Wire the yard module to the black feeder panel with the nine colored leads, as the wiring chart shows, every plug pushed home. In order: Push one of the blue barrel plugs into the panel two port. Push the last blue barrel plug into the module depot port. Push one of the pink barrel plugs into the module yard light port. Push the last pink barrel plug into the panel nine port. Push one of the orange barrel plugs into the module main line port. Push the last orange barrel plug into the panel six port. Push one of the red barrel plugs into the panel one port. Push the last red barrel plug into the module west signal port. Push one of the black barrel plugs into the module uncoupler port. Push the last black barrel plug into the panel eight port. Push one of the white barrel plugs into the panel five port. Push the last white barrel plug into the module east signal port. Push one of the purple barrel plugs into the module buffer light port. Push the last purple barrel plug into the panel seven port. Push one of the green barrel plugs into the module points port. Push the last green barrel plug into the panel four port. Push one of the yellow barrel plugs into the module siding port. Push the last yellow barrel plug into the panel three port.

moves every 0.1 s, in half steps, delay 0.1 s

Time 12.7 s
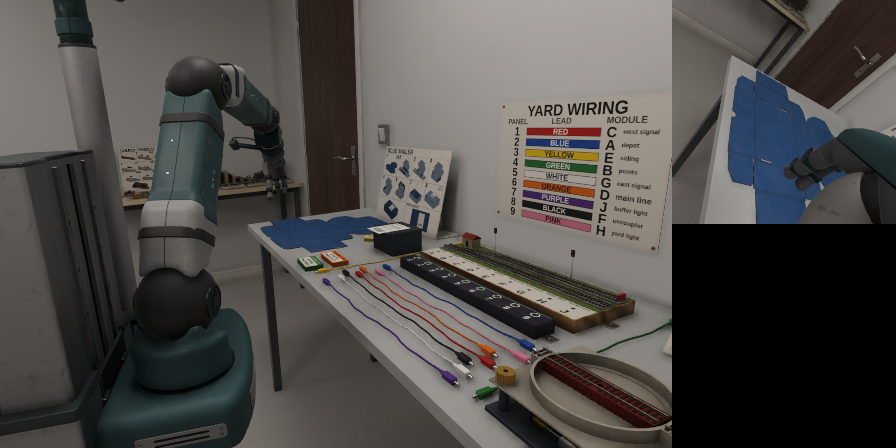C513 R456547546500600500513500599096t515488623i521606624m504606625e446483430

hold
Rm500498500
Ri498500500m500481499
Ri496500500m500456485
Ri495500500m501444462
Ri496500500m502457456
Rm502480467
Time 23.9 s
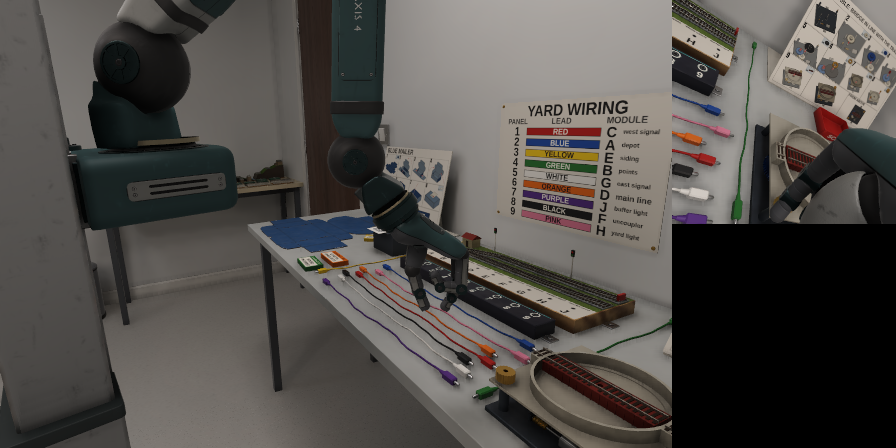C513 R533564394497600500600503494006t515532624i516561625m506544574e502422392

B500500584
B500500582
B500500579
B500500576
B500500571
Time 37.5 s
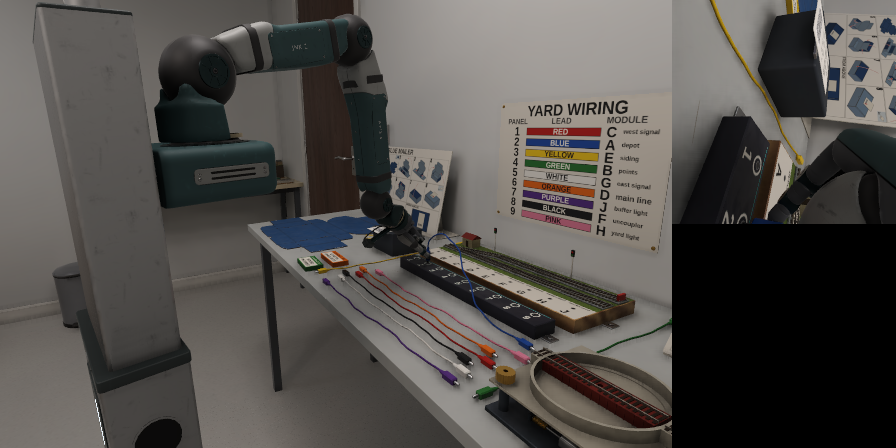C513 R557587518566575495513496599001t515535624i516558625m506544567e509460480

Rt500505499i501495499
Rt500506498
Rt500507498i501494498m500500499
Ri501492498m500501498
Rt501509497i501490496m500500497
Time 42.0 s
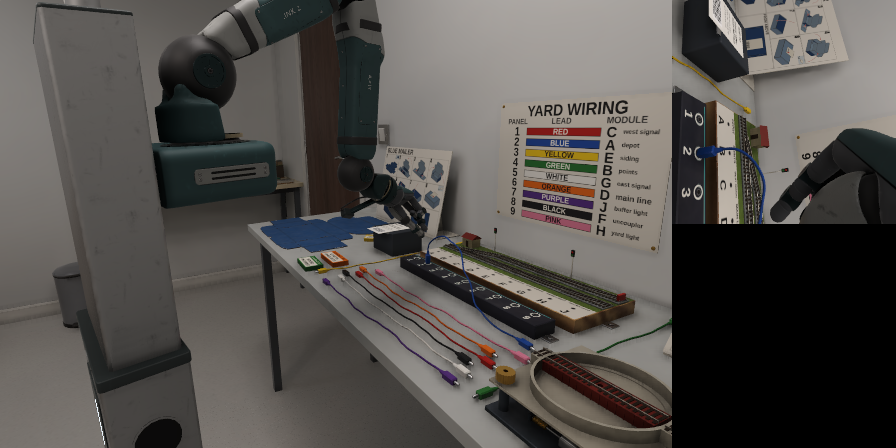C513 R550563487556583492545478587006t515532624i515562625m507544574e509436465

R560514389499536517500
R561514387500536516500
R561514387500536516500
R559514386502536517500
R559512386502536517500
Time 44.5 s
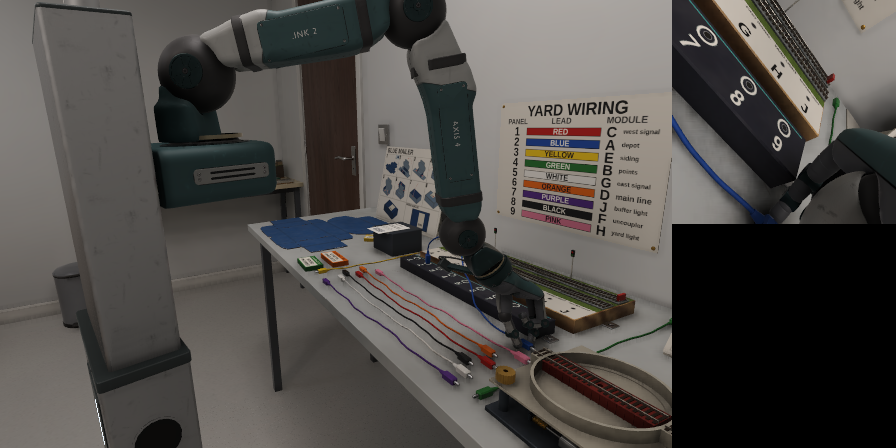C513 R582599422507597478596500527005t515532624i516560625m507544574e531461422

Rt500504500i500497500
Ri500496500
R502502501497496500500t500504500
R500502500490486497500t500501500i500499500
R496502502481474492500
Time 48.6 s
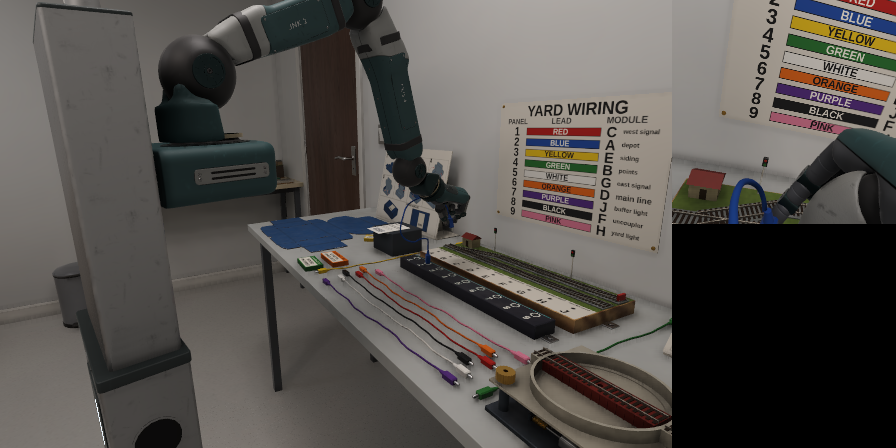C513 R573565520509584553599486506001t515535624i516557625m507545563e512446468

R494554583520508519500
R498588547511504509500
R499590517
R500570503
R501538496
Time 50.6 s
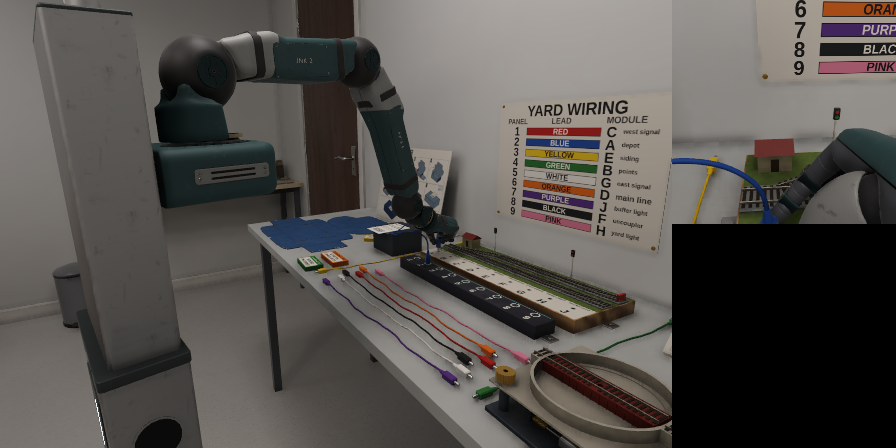C513 R572587541502576565600497500002t515534624i516558625m507544567e513471479

R499506494
hold
Rt500504499i501496499
R500502500500500500500t500505499i501495499
Ri501494499m500500499
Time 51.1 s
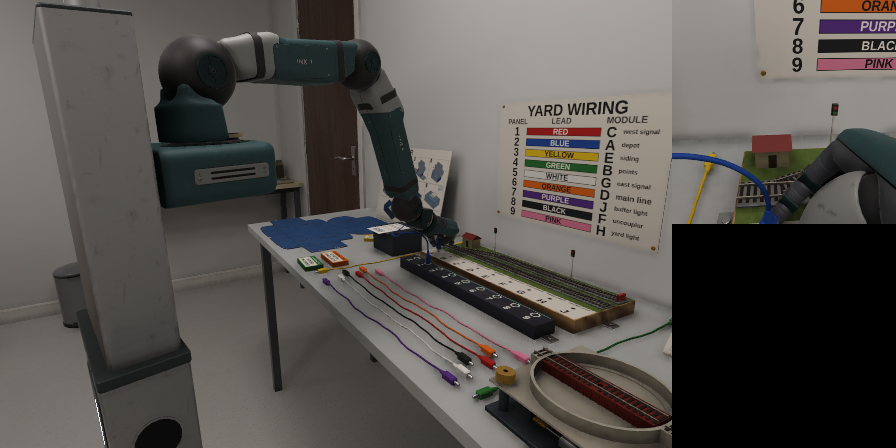C513 R572588540502576565600497500001t516535624i516558625m507544567e513472478

Rt500508498i501491497
R500502500500500497500t500514495i502486494m500500498
R500504500501498496500t501520493i503481492m500501498
R500506500
R500506500m500501498
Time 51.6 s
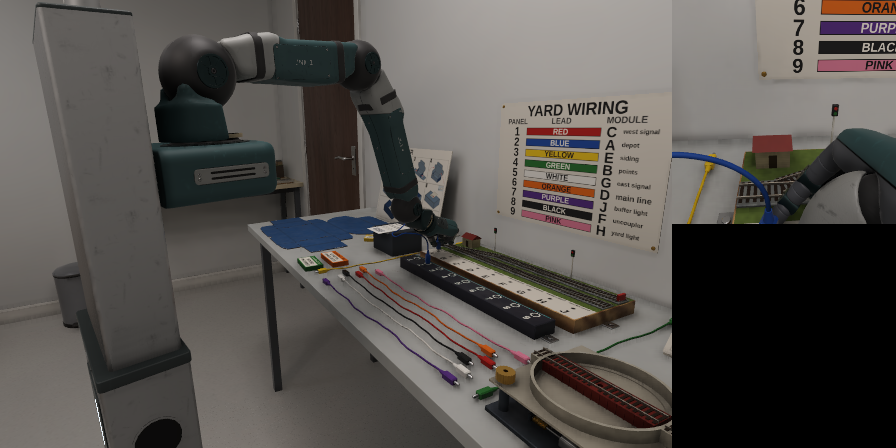C513 R572588540503575566600496500000t516535624i516557625m507544566e513472478

R501508498
R501510498
R500514500
R500516500
R500516500498500499500
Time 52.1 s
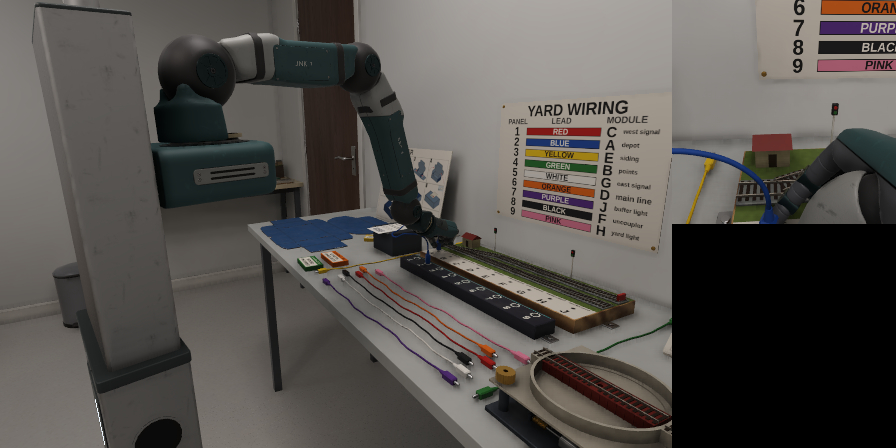C513 R572589540504575566600495501000t516536624i516557625m507545564e513474478

R501518498
R500518500498498499500
R500518500
R500512500
hold
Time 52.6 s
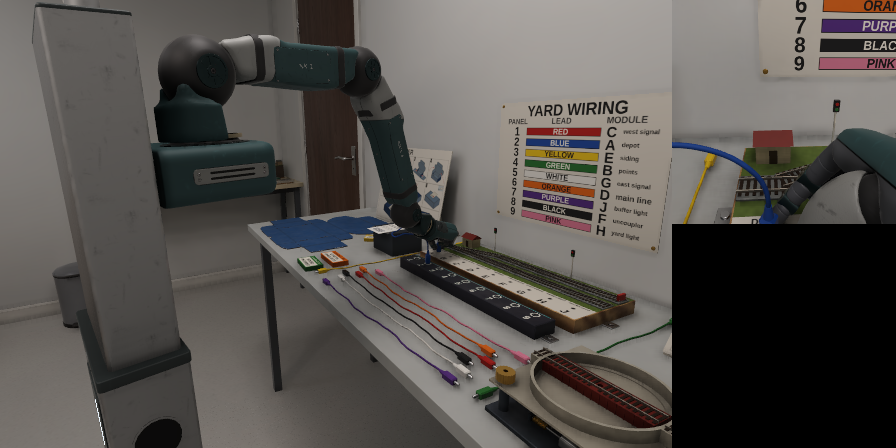C513 R572590540504575566600493501000t517536624i516557625m507545564e513475479

hold
R500504500t499510497i502490497
R498498499t499500500i500500501
R499494494t500498500i500502500
R500486487500502500500t500497500
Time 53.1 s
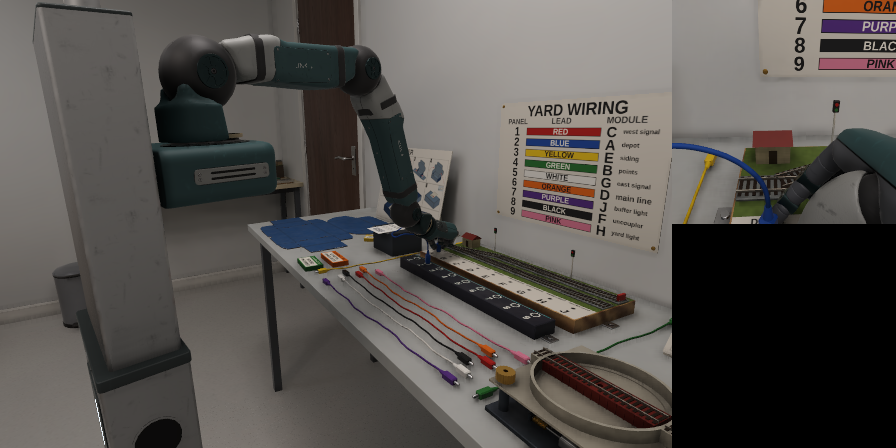C513 R571590540504575566600493501002t517535624i516559626m507545564e513475478

R498464470500504500500i500501499
R497442456500506500500
R495422439500508500500m500499503
R491414428500508500500t499499500i499501500m500499505
R487418415496508499500i500502500m499500505
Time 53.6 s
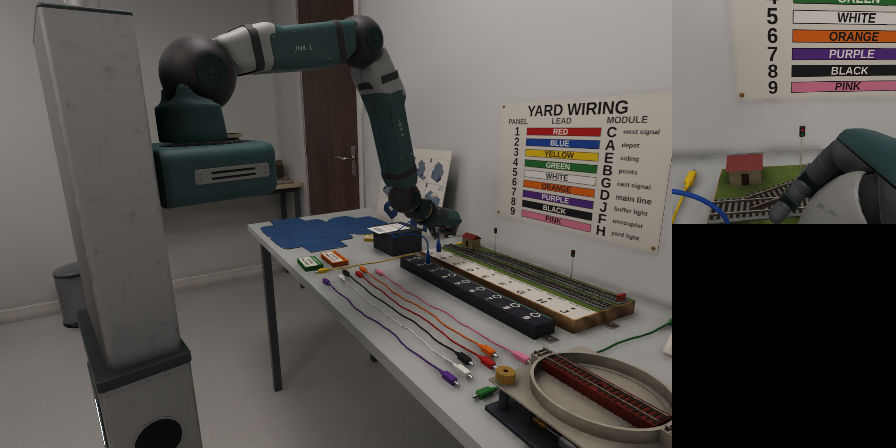C513 R571577529507575565600493496004t517533624i516560625m507545565e514461475

R480430407494508498500m499500504
R474448399491508498500t499499500i500501500m499501504
R471466394488506498500m500500502
R472482389484506497500m500500502
R477492386480504496500m500500502
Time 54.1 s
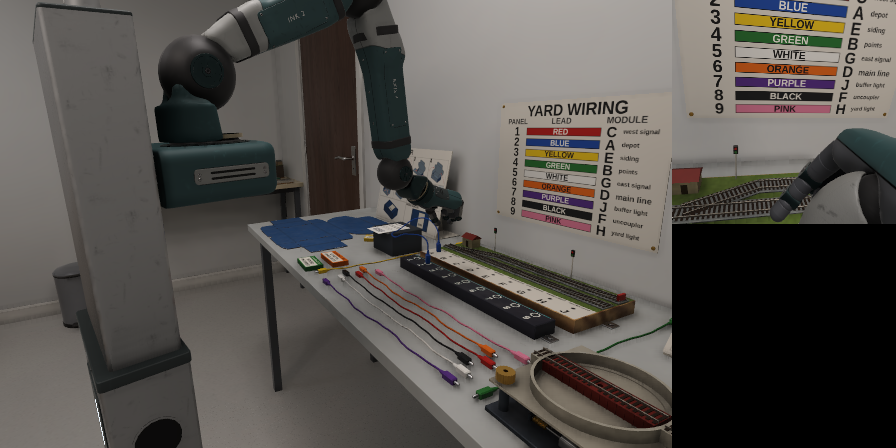C513 R565563502513580559599491490006t516532624i516562625m506545571e513440463

R490500386473502496500
R501506385466498498500m500500502
R514512385462496500500
R522516384460494501500
R528518386460492501500m500499501
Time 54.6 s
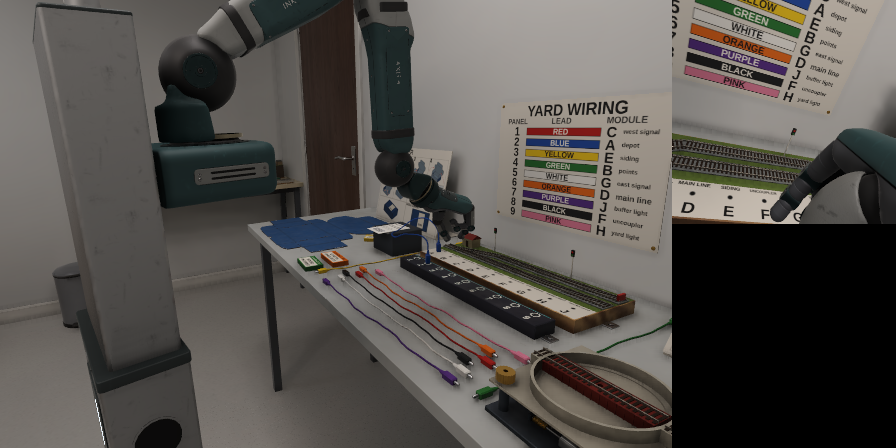C513 R564564472515592535599486495006t516532624i516562625m506544573e516434449

R528518386461490504500
R528520386462490505500
R527522385465490508500
R527528385470492509500
R525534387474496507500
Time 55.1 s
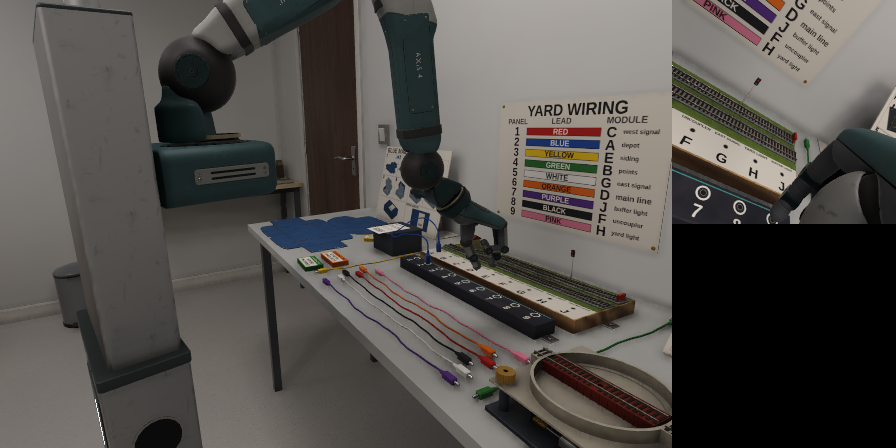C513 R571570442509600504599491507006t516532624i516562625m506543574e519434433

R524544388479500506500
R522552391484504507500
R518556396488508506500
R516554405492510504500
R512546422493508502500
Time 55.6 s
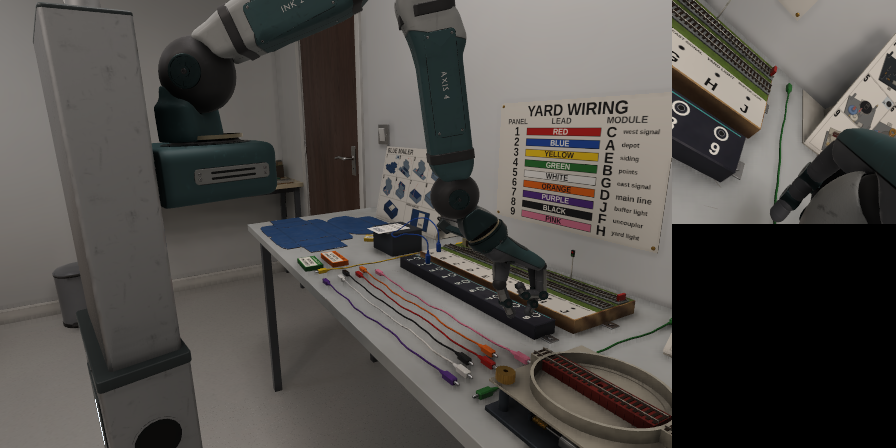C513 R576583414502599489600498506006t516532624i516562625m506543574e525443418

R508534442496506502500
R504518467497502500500
hold
hold
R500498497500500500500
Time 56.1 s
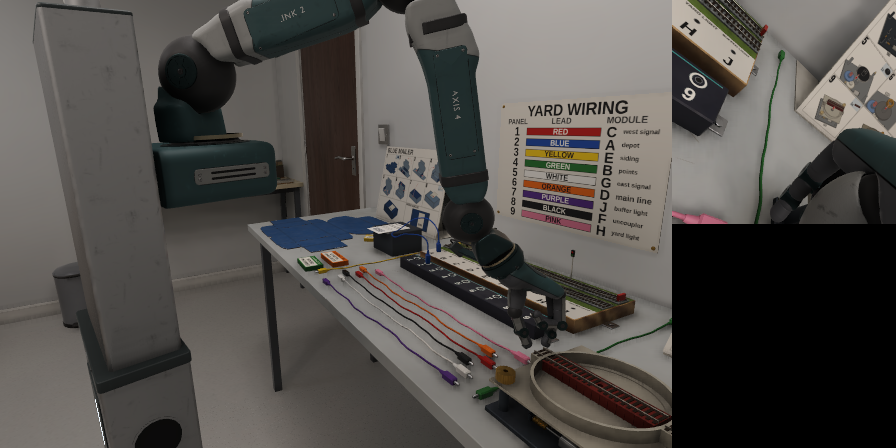C513 R578589404501599486600500503006t516532624i516562625m506543574e527451411

R501500498
R499502502500498500500
R496508512491488498500
R494512521483474496500
R491518526477466494500
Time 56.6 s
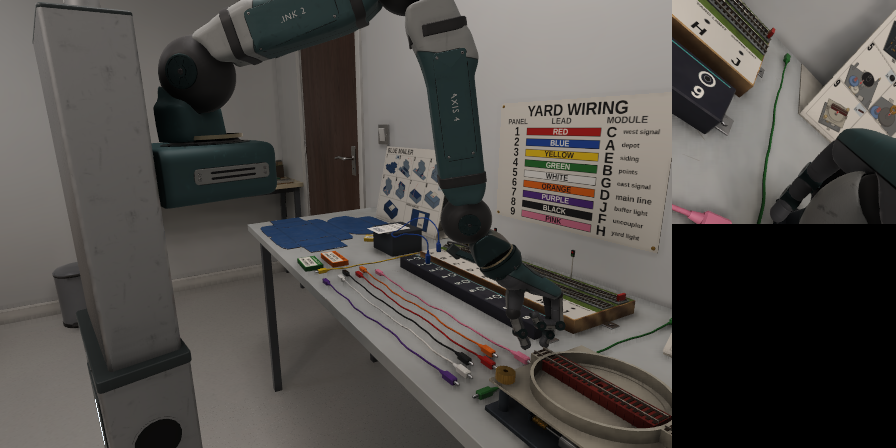C513 R578590405502598482600499509006t516532624i516562625m506543574e528451411

R489520530474462494500
R486524530474462494500
R489526527477466494500
R493530518485480496500
R498530509494492498500
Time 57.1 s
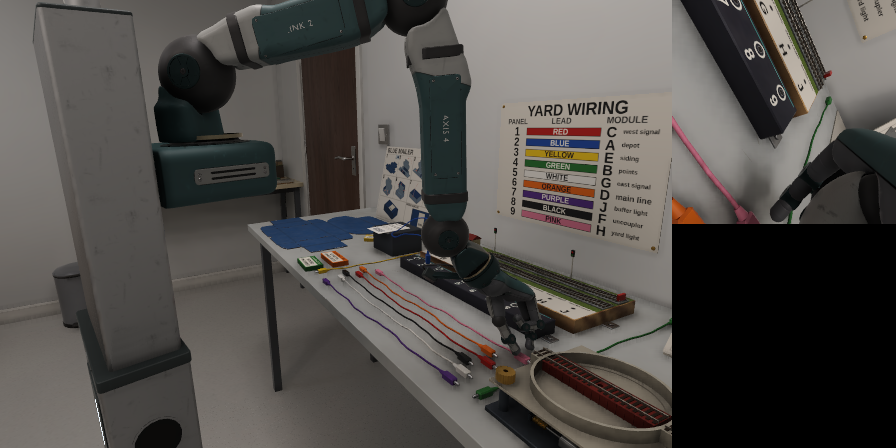C513 R575595411515592465593499537006t516532624i516562625m506543574e530457417

R497522503
R499508502
hold
Rt500502500i500498500
Rt500503499i500497499m500500498
Rm500500497
R500500500497498500500t500503499m500500497
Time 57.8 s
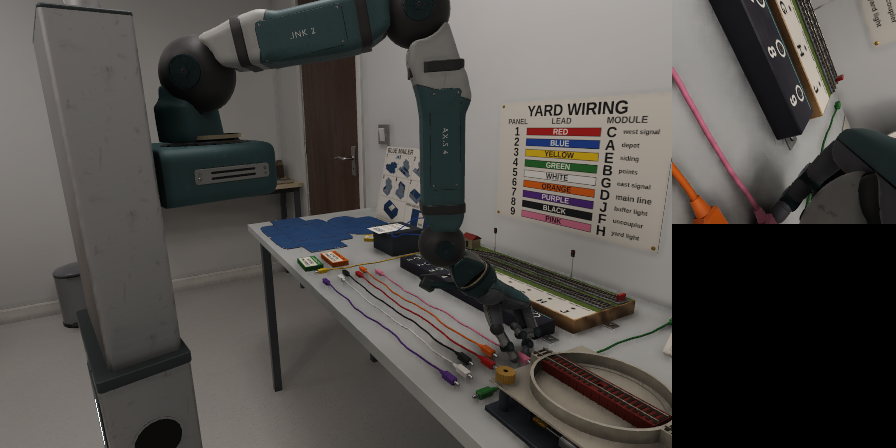C513 R575599412517591463591500541003t515533624i516560625m506543573e531462417

R499500502491490495500t500499501i500502501m500500497
R497502503482480490500m500500499
R495504503473474486500
R495506503470472480500t500501500i500499500m500500501
R493506502469472478500
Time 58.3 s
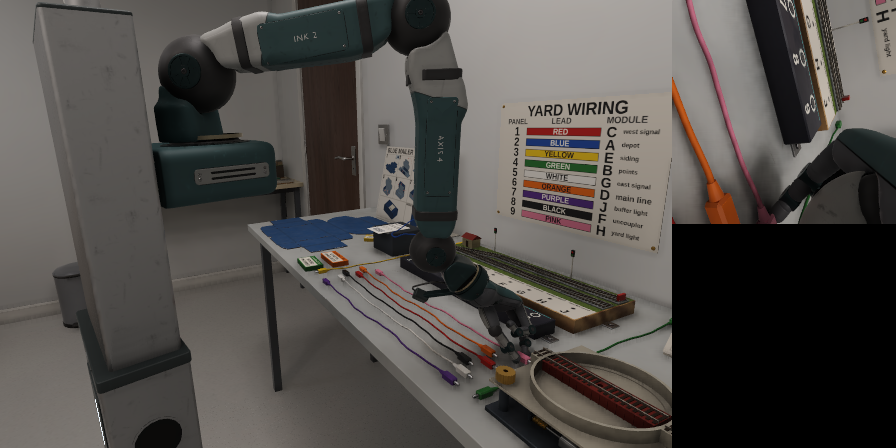C513 R575599412530583454584500554005t515533624i516561625m506544571e532464418

R493506502468474476500m500500501
R493508502469476475500
R493506502472482474500
R496504502483490483500
hold
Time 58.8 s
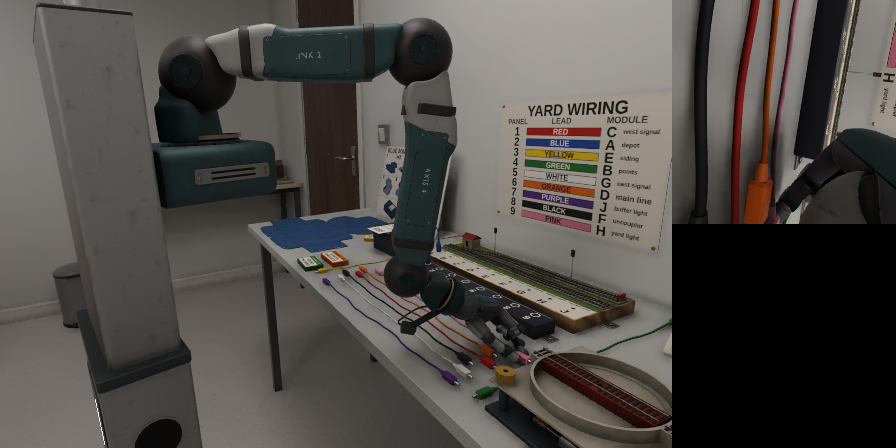C513 R574600412556560443571500570003t515534624i516560625m506544572e533475420

hold
hold
R502466501t500504499i500496499
R505434504504502501500m500500498
R519422521524510502500
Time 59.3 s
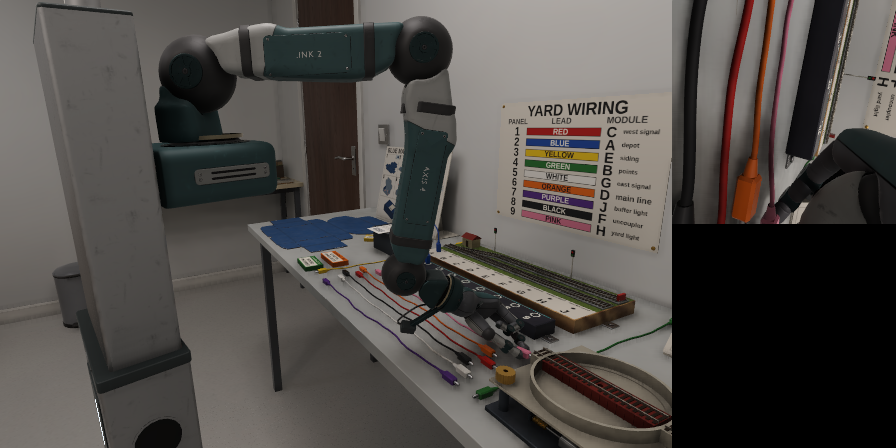C513 R575595413557559443571499570002t515534624i516559625m506544572e533475420

R534430538543516504500t501504499i501496499m500500497
R543438548553522504500t501503499i500497499m500500497
R545444549556524504500
R543446548555524506500t501504499
R542450547555524506500t501505499i501497499
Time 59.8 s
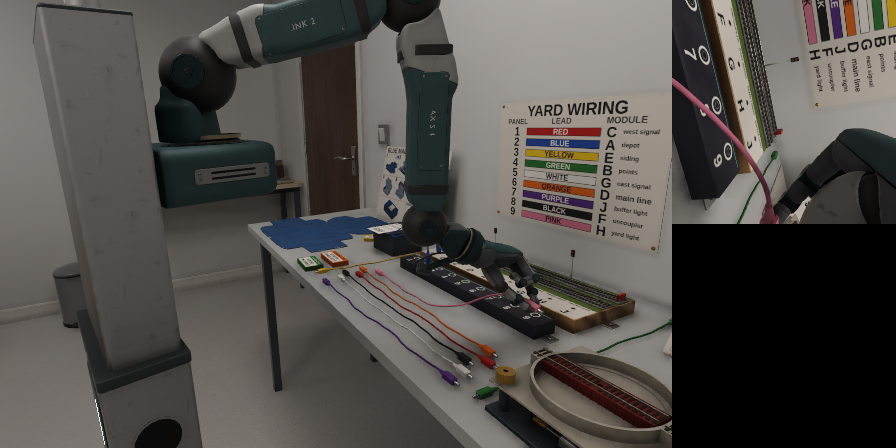C513 R584579424546580463582477552002t515534624i516558625m507544568e530455425

R539456544555526506500t501506499i501496499m500500499
R534460538553528507500t501507498i501495498m500501498
R529466531552528506500i501494498m500500497
R527470527552530506500t501508498i501493498m500500497
R522478520551532508500m500500497
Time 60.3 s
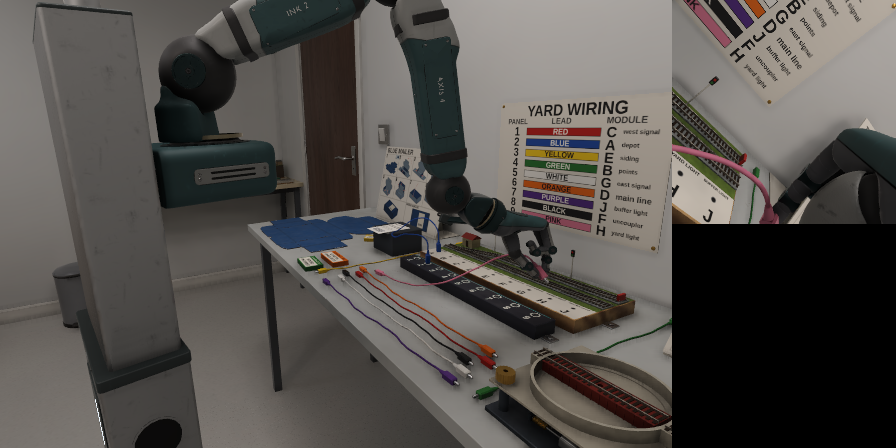C513 R592570434537593491592465519001t515535624i516558625m507544566e526444428

R517482514551532508500m500501498
R512488507549534506500i501492498
R509492505549534506500t501507498i500493498
R507496501548534508500
R504500498548536508500
